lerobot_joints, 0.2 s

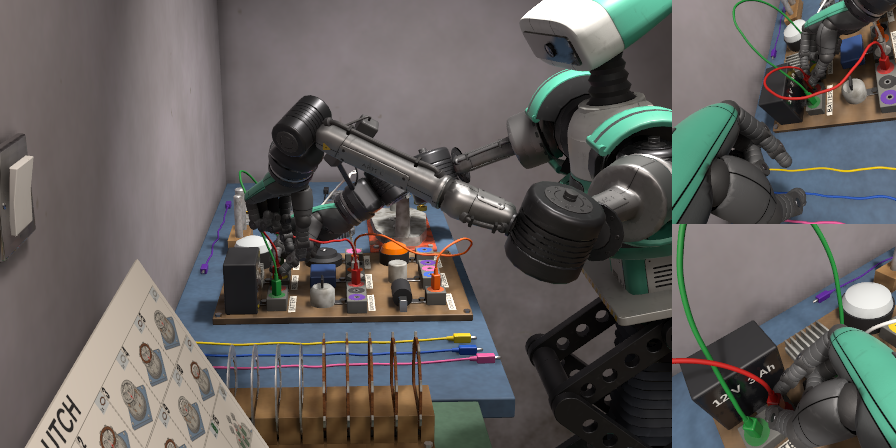R joints 75 19 -71 103 15 -92 136, 599 40 64, 51 49 -71, 64 -76 -7, 1, tips 15 35 124, 16 59 125, 7 44 66, -10 42 58, -22 41 53. L joints 97 56 -66 81 110 -83 -33, 565 244 165, -8 -4 -100, -47 88 0, 11, tips 15 -28 124, 15 -65 125, 6 -44 74, -10 -40 66, -21 -39 59. Torso joints 190. Base. Camera 494 1531 591, 1 -96 -29, -100 0 -2
{"right_j1.pos": 74.7, "right_j2.pos": 18.9, "right_j3.pos": -70.9, "right_j4.pos": 102.8, "right_j5.pos": 15.4, "right_j6.pos": -92.0, "right_j7.pos": 136.1, "right_grip.pos": 1, "right_thumb_x.pos": 15.1, "right_thumb_y.pos": 35.3, "right_thumb_z.pos": 124.1, "right_index_x.pos": 16.2, "right_index_y.pos": 58.8, "right_index_z.pos": 125.3, "right_middle_x.pos": 6.9, "right_middle_y.pos": 43.7, "right_middle_z.pos": 65.7, "right_ring_x.pos": -9.6, "right_ring_y.pos": 42.0, "right_ring_z.pos": 58.3, "right_little_x.pos": -21.7, "right_little_y.pos": 40.5, "right_little_z.pos": 52.8, "left_j1.pos": 97.3, "left_j2.pos": 56.2, "left_j3.pos": -66.1, "left_j4.pos": 81.4, "left_j5.pos": 110.2, "left_j6.pos": -82.7, "left_j7.pos": -33.1, "left_grip.pos": 12, "left_thumb_x.pos": 15.4, "left_thumb_y.pos": -28.3, "left_thumb_z.pos": 124.2, "left_index_x.pos": 15.5, "left_index_y.pos": -65.5, "left_index_z.pos": 125.5, "left_middle_x.pos": 6.1, "left_middle_y.pos": -43.6, "left_middle_z.pos": 74.3, "left_ring_x.pos": -9.9, "left_ring_y.pos": -40.5, "left_ring_z.pos": 66.1, "left_little_x.pos": -21.2, "left_little_y.pos": -38.9, "left_little_z.pos": 59.5, "t1.pos": 190.4, "forward.pos": 0.0, "left.pos": 0.0, "turn_left.pos": 0.0}

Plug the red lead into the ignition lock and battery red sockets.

{"right_j1.pos": 74.2, "right_j2.pos": 19.0, "right_j3.pos": -71.3, "right_j4.pos": 102.6, "right_j5.pos": 14.8, "right_j6.pos": -91.4, "right_j7.pos": 136.3, "right_grip.pos": 0, "right_thumb_x.pos": 15.7, "right_thumb_y.pos": 39.6, "right_thumb_z.pos": 123.0, "right_index_x.pos": 16.2, "right_index_y.pos": 52.8, "right_index_z.pos": 123.0, "right_middle_x.pos": 6.8, "right_middle_y.pos": 43.7, "right_middle_z.pos": 65.9, "right_ring_x.pos": -9.7, "right_ring_y.pos": 42.5, "right_ring_z.pos": 57.8, "right_little_x.pos": -21.4, "right_little_y.pos": 40.5, "right_little_z.pos": 52.9, "left_j1.pos": 97.3, "left_j2.pos": 56.2, "left_j3.pos": -66.1, "left_j4.pos": 81.4, "left_j5.pos": 110.2, "left_j6.pos": -82.7, "left_j7.pos": -33.1, "left_grip.pos": 12, "left_thumb_x.pos": 16.1, "left_thumb_y.pos": -28.1, "left_thumb_z.pos": 124.2, "left_index_x.pos": 15.4, "left_index_y.pos": -65.3, "left_index_z.pos": 125.4, "left_middle_x.pos": 5.7, "left_middle_y.pos": -43.9, "left_middle_z.pos": 74.0, "left_ring_x.pos": -10.0, "left_ring_y.pos": -40.6, "left_ring_z.pos": 65.9, "left_little_x.pos": -21.0, "left_little_y.pos": -38.9, "left_little_z.pos": 59.7, "t1.pos": 190.3, "forward.pos": 0.0, "left.pos": -0.1, "turn_left.pos": 0.0}
